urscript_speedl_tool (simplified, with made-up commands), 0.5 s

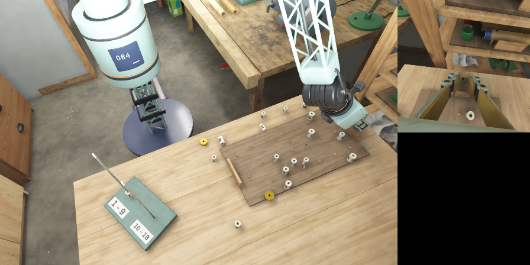R 491 766 549, 63 74 23, 34 0 -94, 28. Camera 805, -10 81 58, 99 12 0

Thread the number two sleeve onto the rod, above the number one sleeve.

speedl(in_tool([0.005, 0.000, -0.006, 0.00, 0.00, 0.00]), a=5)
rq_move(254)
